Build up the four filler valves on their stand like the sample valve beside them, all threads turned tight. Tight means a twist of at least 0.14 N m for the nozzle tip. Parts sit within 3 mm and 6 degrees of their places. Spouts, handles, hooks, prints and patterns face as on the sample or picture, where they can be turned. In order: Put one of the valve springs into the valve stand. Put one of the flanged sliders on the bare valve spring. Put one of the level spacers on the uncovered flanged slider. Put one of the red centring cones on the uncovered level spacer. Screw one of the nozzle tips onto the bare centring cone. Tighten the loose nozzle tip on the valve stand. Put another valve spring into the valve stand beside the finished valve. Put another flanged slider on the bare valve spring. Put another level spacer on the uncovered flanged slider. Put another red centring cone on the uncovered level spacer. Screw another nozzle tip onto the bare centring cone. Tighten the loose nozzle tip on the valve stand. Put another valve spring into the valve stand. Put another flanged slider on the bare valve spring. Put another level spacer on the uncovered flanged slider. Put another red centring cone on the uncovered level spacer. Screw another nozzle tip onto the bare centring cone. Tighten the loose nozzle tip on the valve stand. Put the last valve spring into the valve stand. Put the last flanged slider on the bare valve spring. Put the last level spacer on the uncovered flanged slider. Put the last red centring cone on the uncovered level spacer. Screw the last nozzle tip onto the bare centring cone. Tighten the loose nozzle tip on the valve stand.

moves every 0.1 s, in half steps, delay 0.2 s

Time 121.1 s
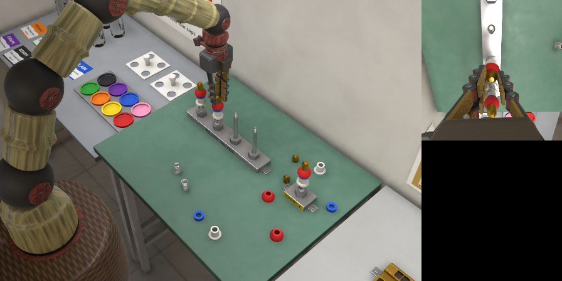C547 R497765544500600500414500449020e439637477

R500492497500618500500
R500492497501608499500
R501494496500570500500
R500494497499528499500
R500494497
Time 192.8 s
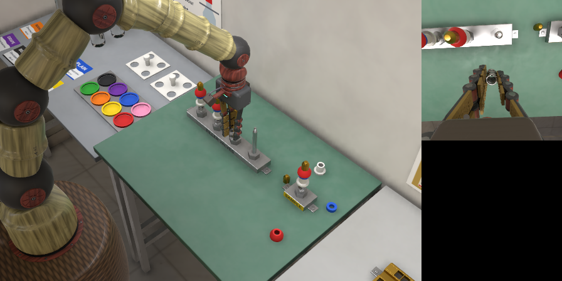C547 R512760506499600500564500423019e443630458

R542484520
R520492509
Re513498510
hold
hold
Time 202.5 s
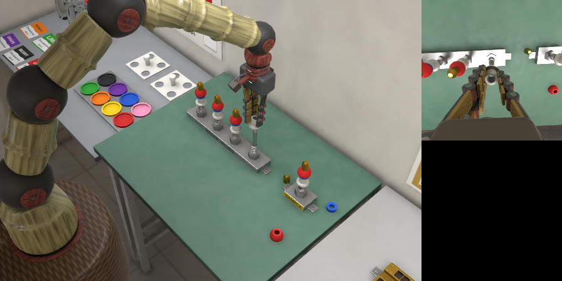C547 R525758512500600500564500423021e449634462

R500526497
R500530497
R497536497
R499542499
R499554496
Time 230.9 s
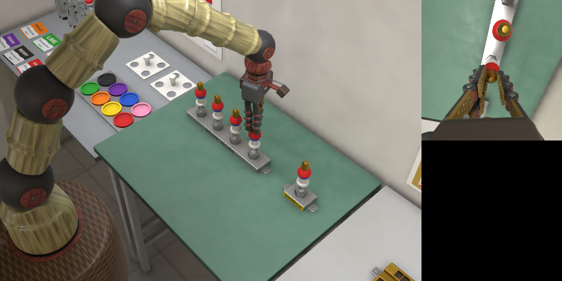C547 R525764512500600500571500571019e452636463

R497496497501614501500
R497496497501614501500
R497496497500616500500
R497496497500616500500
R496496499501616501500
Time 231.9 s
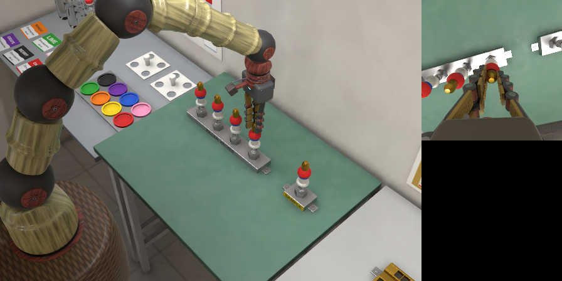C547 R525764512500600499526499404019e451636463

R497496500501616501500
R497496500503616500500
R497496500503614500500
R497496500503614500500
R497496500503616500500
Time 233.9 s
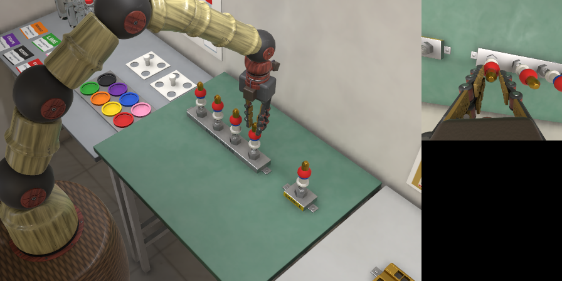C547 R525764512500600500414500552028e451636463

R499496499500384500500
R497498497500384500500
R497496497500384500500
R499496496500386500500
R500496497500386500500
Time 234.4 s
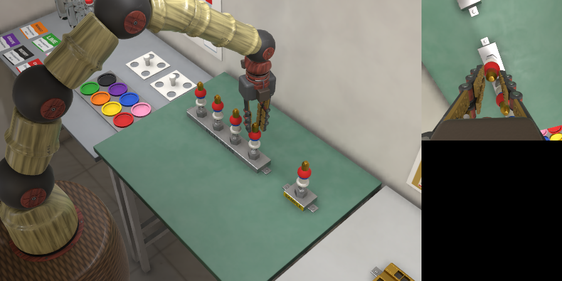C547 R525764512500600500417500444028e451636463

R500498497500384500500
R499498499501384499500
R499496499501384499500
R499496499499386499500
R500496497499386499500
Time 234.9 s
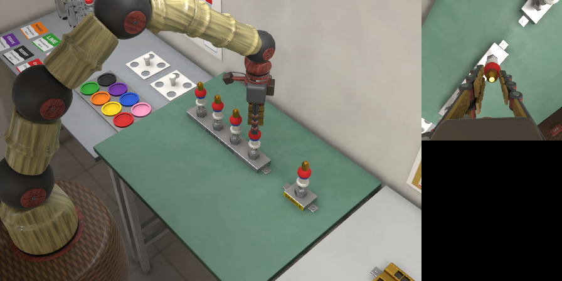C547 R525764512500600501507501400028e451636463

R499498499500384500500
R500496497500384500500
R500496497500384500500
R499496499499386499500
R499496499499386499500
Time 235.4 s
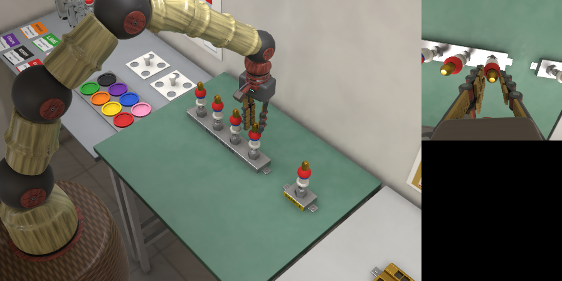C547 R525764512500600500585500447028e451636463

R499496499500384500500
R499496499500384500500
R499498499500386500500
R499498499500386500500
R499496499500384500500
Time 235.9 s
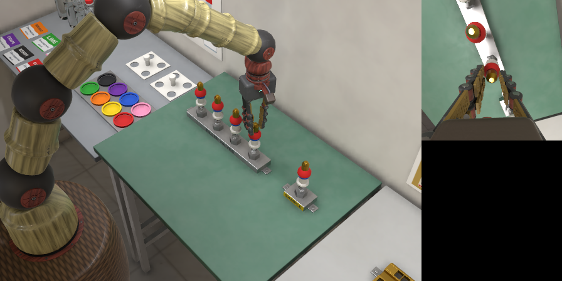C547 R525764512500600500583500555028e451636463

R499496499500384500500
R499496499501384499472
R499498499501386499500
R499496499499394499500
R499496499499430499500
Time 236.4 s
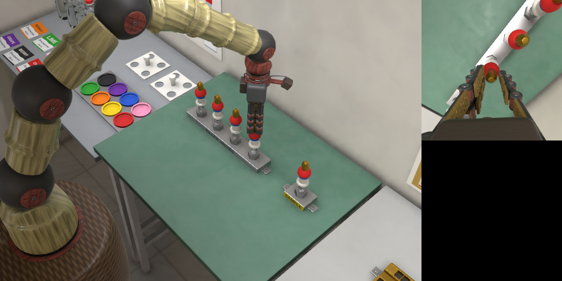C547 R525764512500600500494500600028e451636463

hold
hold
hold
hold
hold
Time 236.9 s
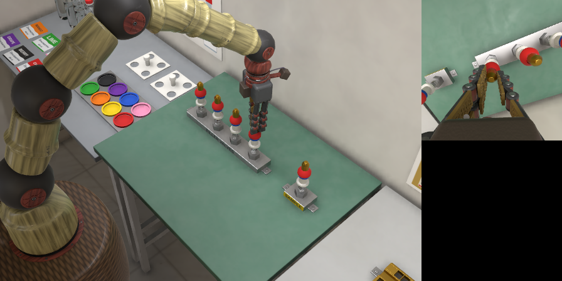C547 R525764512500600500464500593019e451637463

R499498499501546501500
R499498499501592501500
R499498499500614500500
R499498499500616500500
R499498499500616500500
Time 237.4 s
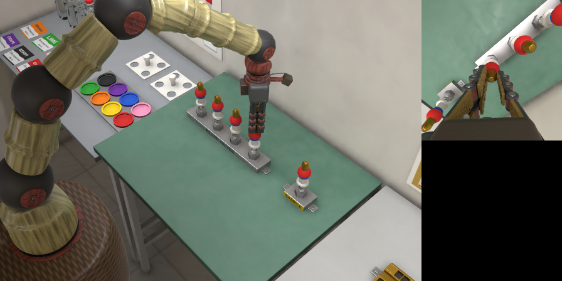C547 R525764512500600500505500600019e451637463

R497498500501614499500
R497498500501614499500
R497498500501616501500
R497498500501616501500
R496498499503616500500
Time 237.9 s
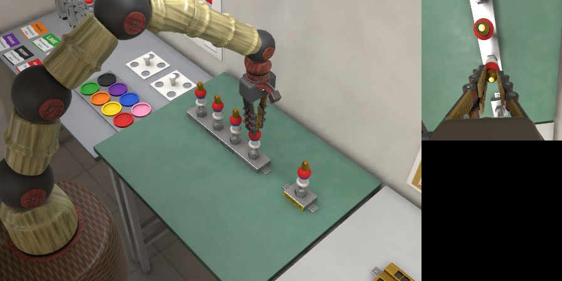C547 R525764512500600499593500536019e451637463

R497498500503616500500
R497498500501616501500
R497498500500614500500
R497498500500614500500
R497498500503616500500
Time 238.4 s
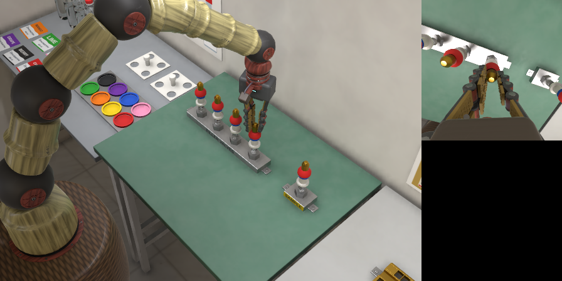C547 R525764512500600500584500446019e451637463

R497498500503616500500
R497498500503616500500
R497498500503614500500
R497498500503614500500
R497498500503616500500
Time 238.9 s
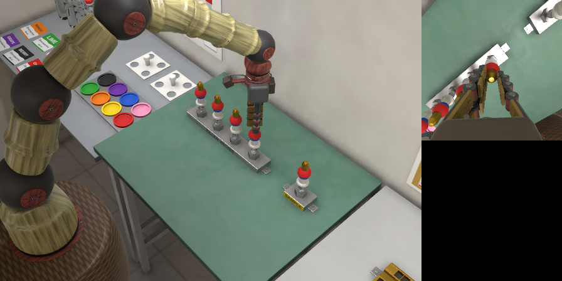C547 R525764512500600499485499401019e451637463

R497498500501616499500
R497498500501616499500
R497498500501616499500
R497498500501616499500
R497498500501614499500
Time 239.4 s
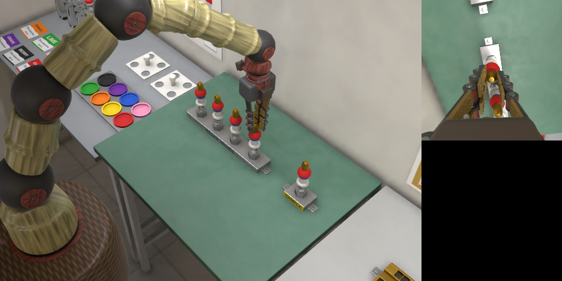C547 R525764512500600499411499454019e451637463

R497498500501614499500
R499498499501616499500
R499498499501608499510
R499498499501570499509
hold
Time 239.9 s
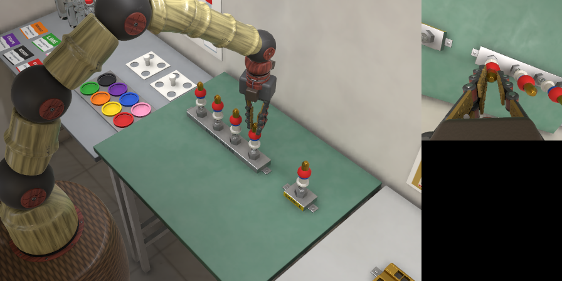C547 R525765512499600500415500553019e451637463

hold
hold
hold
R499494499500492500500
R499496499500454500500
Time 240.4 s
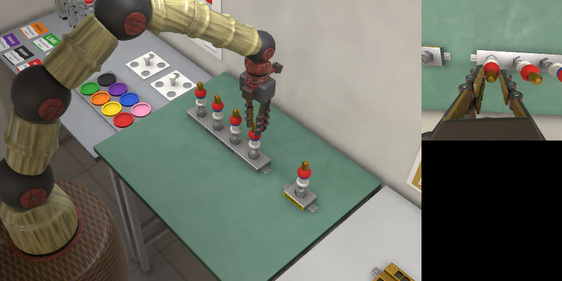C547 R525765512500600500428500569028e451637463

R499496499500412500500
R497498497500390500500
R497496497500386500500
R497496497500384500500
R499496499500384500500
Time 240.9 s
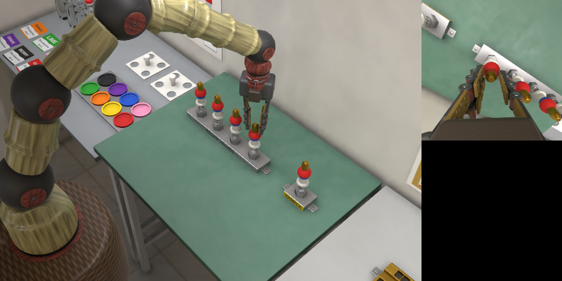C547 R525765512500600500400500503028e451637463

R500496497500384500500
R500496497500386500500
R500496497501386499500
R499498499501384499500
R497496497500384500500
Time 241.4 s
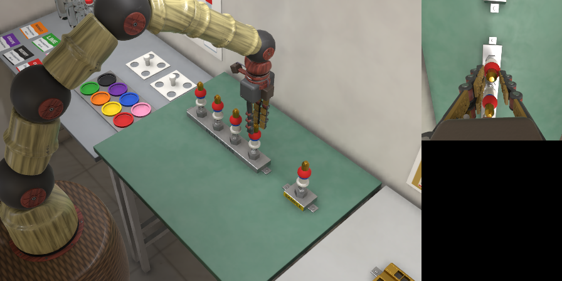C547 R525765512500600500447500415028e451637463

R497496497499384499500
R500496497499386499500
R499498499500386500500
R499498499499384501500
R500498497500384500500
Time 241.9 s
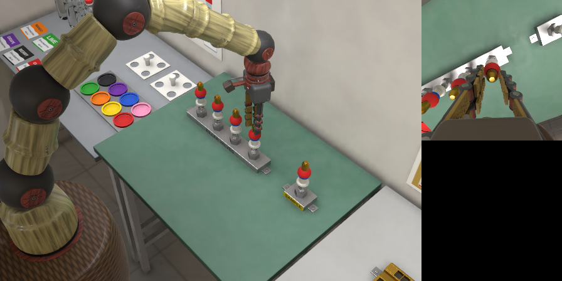C547 R525765512500600500547500412028e451637463

R500496497500386500500
R500496497500386500500
R499496499499384499500
R499496499500384497500
R499496499501384499500
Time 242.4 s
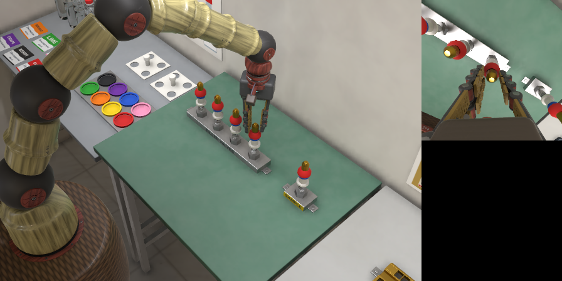C547 R525765512499600500599501486028e451637463

R499496499500386500500
R499498499500386500500
R500498500500384500500
R499496499500384500500
R499496499499384499472
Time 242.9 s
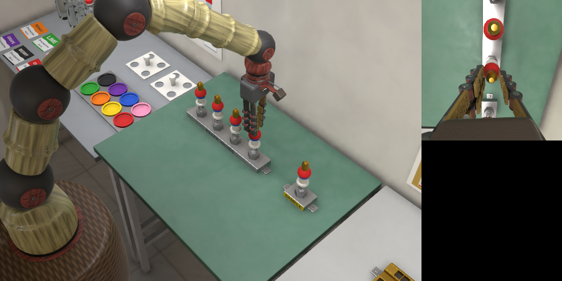C547 R525765512500600500553500584028e451637463

R499496499499386499500
R499496499500394500500
R499496499500432500500
R499498499500472500500
R497498497
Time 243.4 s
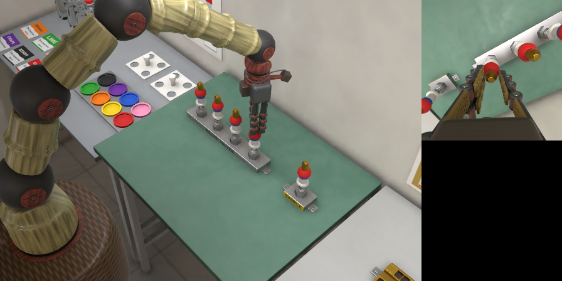C547 R525764512500600500466500594027e451637463

hold
hold
hold
R499496499501548499500
R499496499501594499500
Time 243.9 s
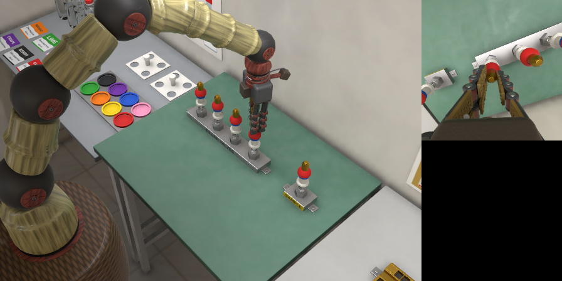C547 R525765512500600499464500593019e451637463

R499496499503614500500
R499496499501614501500
R499496499501614501500
R499496499500616500500
R499496499500616500500
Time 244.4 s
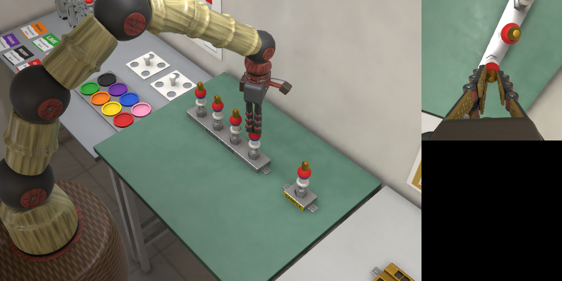C547 R525765512500600500554500584019e451637463

R499496499501616499500
R499496499501614499500
R499496499503614500500
R497496497503616500500
R496496499501616499500
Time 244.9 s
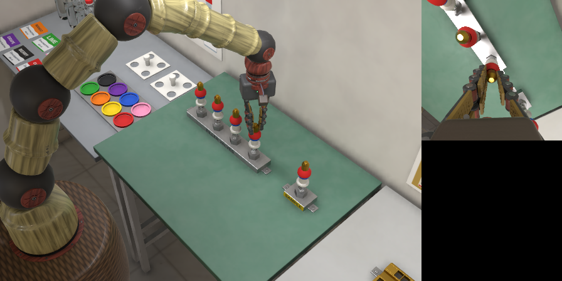C547 R525765512500600500600500506019e451637463

R496496499500616500500
R496496499501616501500
R496496499501614501500
R497496500500614500500
R497496500501616501500
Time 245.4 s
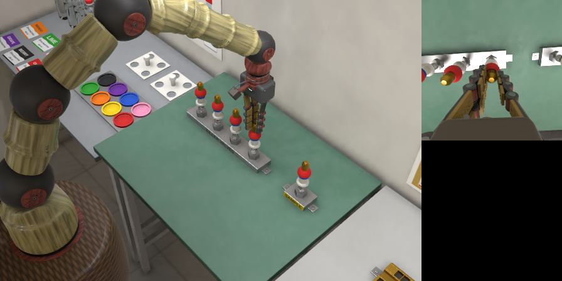C547 R525765512500600500546500411019e451637463

R497496500503616500500
R497496500501616499500
R497496500501616499500
R497496500503616500500
R497496500503614500500
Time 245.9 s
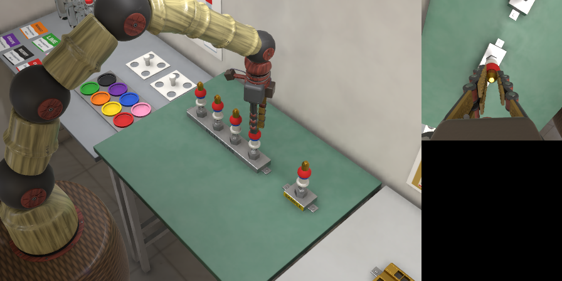C547 R525765512500600499446499416019e451637463

R497496500501614499500
R497496500501616499500
R497496500501616499500
R497496500501616499500
R497496500501616499500
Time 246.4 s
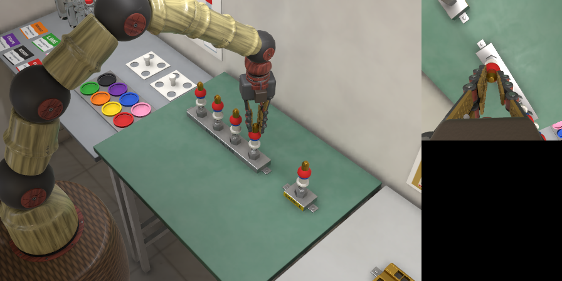C547 R525765512500600499400500504019e451637463

R497496500501608499510
R497496500501568499509
R497496500501526499500
hold
R499498499500500500500
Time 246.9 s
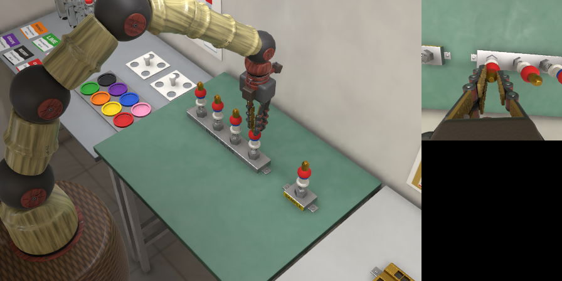C547 R525765512500600500428500569023e451637463

hold
R500498497500492500500
R500496497500454500500
R497496497500412500500
R497496497500390500500
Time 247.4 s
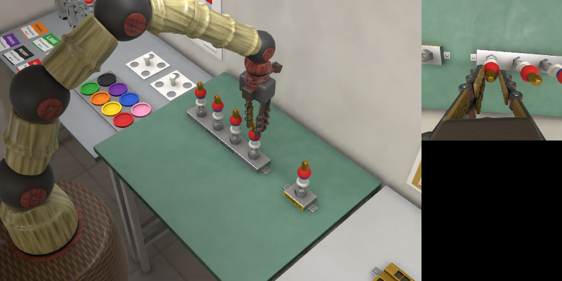C547 R525765512500600500419500559028e451638463

R497496497500386500500
R499496499500386500500
R499498499500384500500
R499498499500384500500
R499498496500386500500
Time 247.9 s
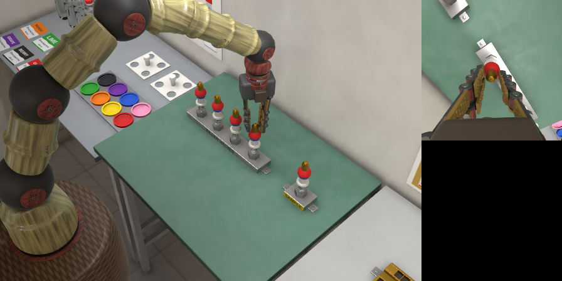C547 R525765512500600500407500462028e451637463

R499496496500386500500
R500496497500384500472
R499496499500384500500
R499498499500392500500
R499498499500432500500
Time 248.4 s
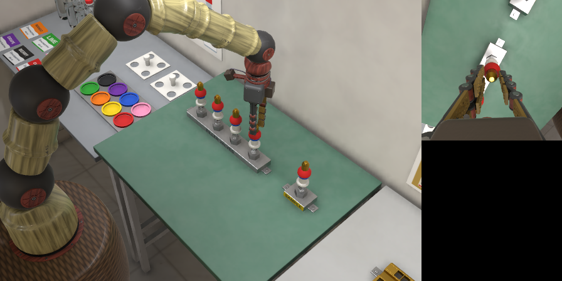C547 R525765512500600500486500401028e451637463

R500496497500474500500
hold
hold
hold
hold
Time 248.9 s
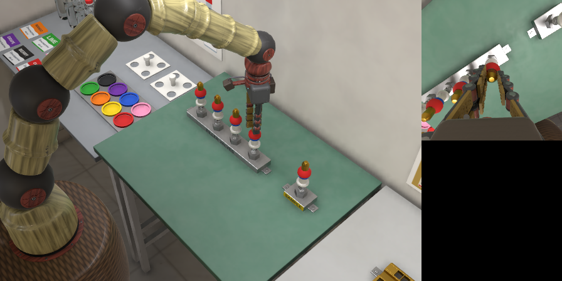C547 R525765512500600500516500401019e451638463

R499494499501546499500
R497492500501592499500
R497490500501614499500
R497490500501614499500
R499488499501614499500
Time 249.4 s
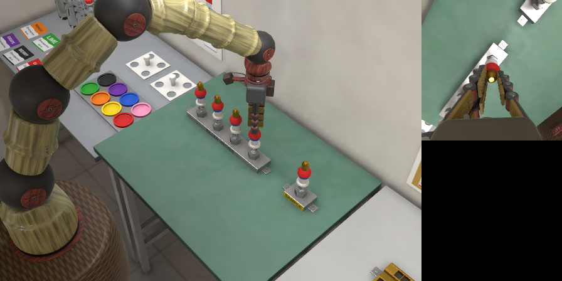C547 R525765512500600500465500406019e451637463

R499488499501616499500
R499488499501616499500
R499488499501616499500
R499488499501616499500
R497490500501616499500
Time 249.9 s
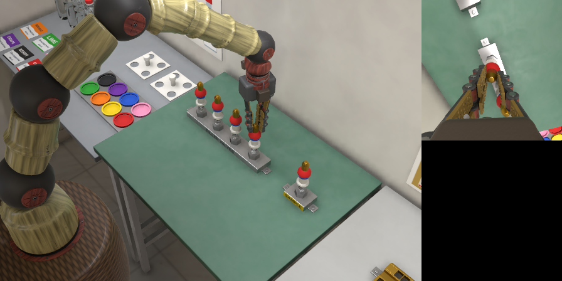C547 R525765512500600499404500472020e451637463

R497492500501616501500
R499492499501610501500
R499494499500572497500
hold
R497494500500506500500
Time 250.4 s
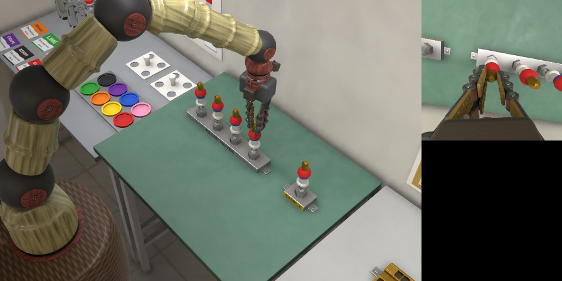C547 R525764512500600500424500565020e451637463

hold
R497494500500502500510
hold
hold
hold
hold
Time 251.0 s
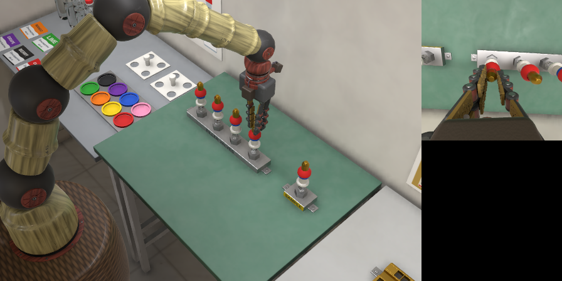C547 R525764512500600500428500569021e450637463

hold
R500496497500500500527
R499482496
R499464496
R493436493
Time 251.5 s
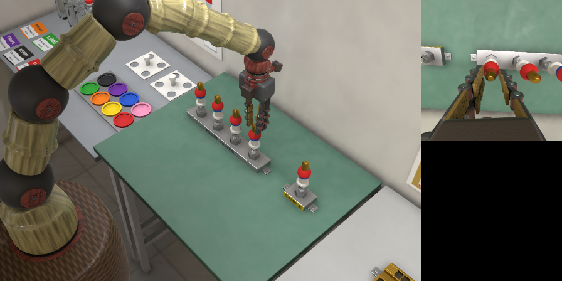C547 R525764512500600500428500570036e450637463

R485416490
R468414479
R452430468
R454454467
R465474476
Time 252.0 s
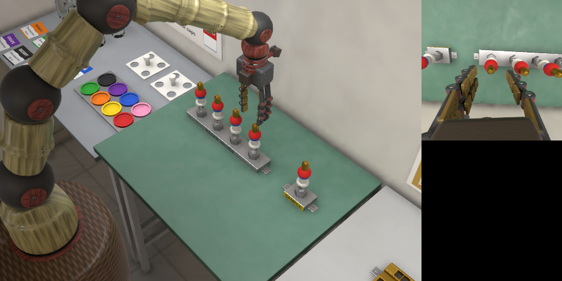C547 R520747509501600500428501570056e440627456

R482492487
hold
hold
hold
hold
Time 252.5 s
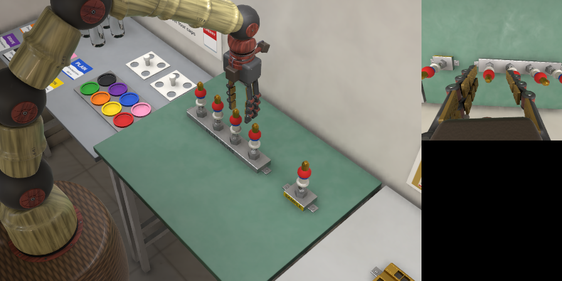C547 R514742506501600500428500570056e436624454

hold
R497496494
hold
R499496496
hold
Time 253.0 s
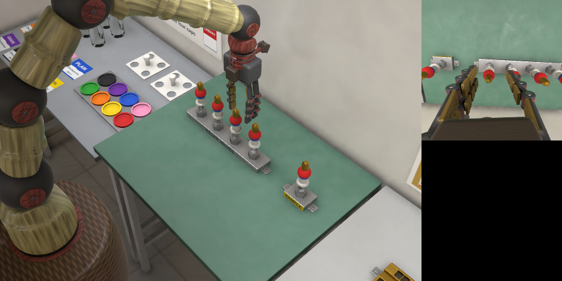C547 R514742505500600500428500570056e436624453

hold
hold
hold
hold
hold
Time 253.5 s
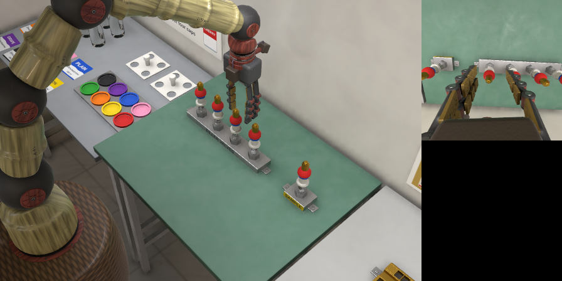C547 R514742505500600500428500570056e436623453

hold
hold
hold
hold
hold
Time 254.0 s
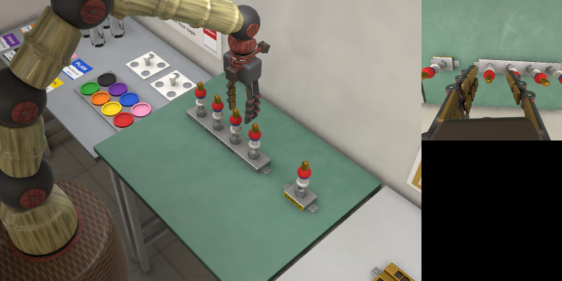C547 R514742505500600500428500570056e436623453

done
